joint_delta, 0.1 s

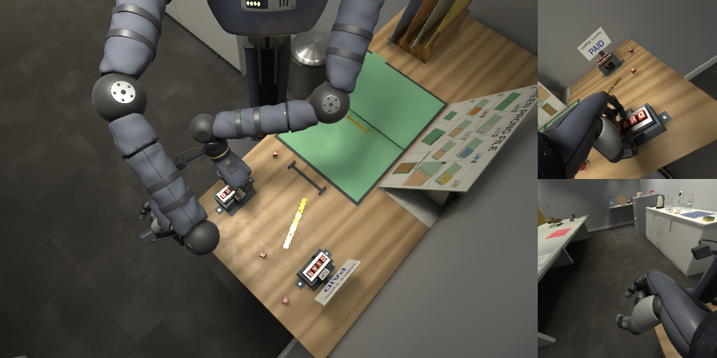R joints 81 14 -122 49 85 -110 -145, 563 -322 177, 19 -67 -72, -96 -28 0, 22, tips 15 21 124, 15 72 126, 6 44 74, -10 40 66, -21 39 60. L joints 52 -12 -96 71 25 -103 131, 434 -117 65, 3 -6 -100, -73 -68 2, 17, tips 16 -25 107, 17 -68 108, 6 -45 63, -10 -43 56, -22 -42 51. Torso joints 837. Base. Camera 755 -15 981, -36 1 -93, 3 100 -1

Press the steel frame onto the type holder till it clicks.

R497494499485499501490501t500501500i500500500m500501500r500500499l500500499 L491498494479498518498485t504472486i506528484m500500499r500500500l500500500 T499 B500500500
